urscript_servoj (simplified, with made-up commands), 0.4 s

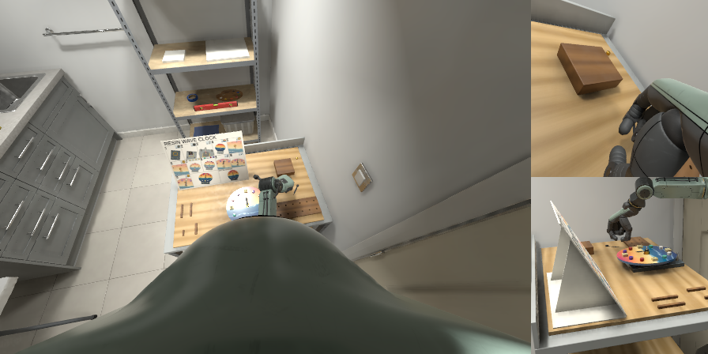R joints 4 3 90 -27 -67 50, 574 -111 61, 0 0 -100, 65 -76 0, 9, tips 22 36 128, 23 76 131, 8 52 89, -13 48 80. Torso joints 822. Base. Camera 99 -3 968, 53 -2 -85, -4 -100 0
servoj([0.0772, 0.0488, 1.5665, -0.4779, -1.1664, 0.8749])
rq_move(235)
set_thumb([0.022, 0.036, 0.128])
set_index([0.023, 0.076, 0.131])
set_middle([0.008, 0.052, 0.089])
set_ring([-0.013, 0.048, 0.080])
set_torso([0.822])
set_base([0.000, 0.000, 0.0000])

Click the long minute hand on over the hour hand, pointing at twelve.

servoj([0.0978, 0.1708, 1.3933, -0.5880, -1.2723, 1.1640])
set_thumb([0.022, 0.036, 0.129])
set_ring([-0.013, 0.048, 0.079])
set_base([0.000, 0.000, -0.0001])
